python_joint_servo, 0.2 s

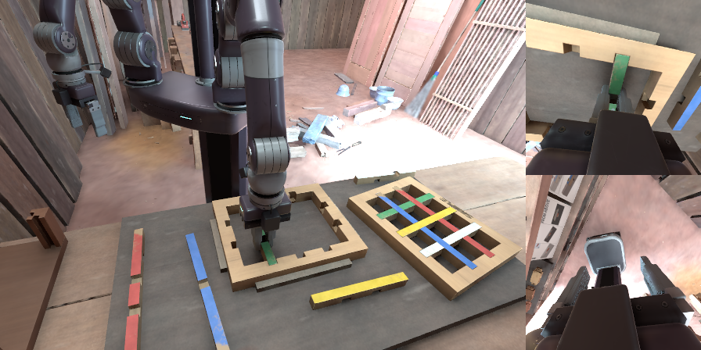R joints -12 5 19 127 0 29 12, 325 -130 163, 0 0 -100, 0 -100 0, 94. L joints 41 34 25 95 0 25 4, 357 444 49, 1 0 -100, 71 -71 0, 17. Torso joints 675. Base. Camera 724 614 520, -73 -35 -58, -46 89 4
right.servo_j([-0.217, 0.092, 0.325, 2.224, 0.001, 0.502, 0.217])
right.gripper.move(0.094)
left.servo_j([0.711, 0.587, 0.445, 1.667, 0.006, 0.437, 0.070])
left.gripper.move(0.017)
torso.move(0.675)
base.move(0.000, 0.000, 0.000)

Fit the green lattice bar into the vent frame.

left.servo_j([0.712, 0.587, 0.445, 1.666, 0.008, 0.438, 0.068])
left.gripper.move(0.000)
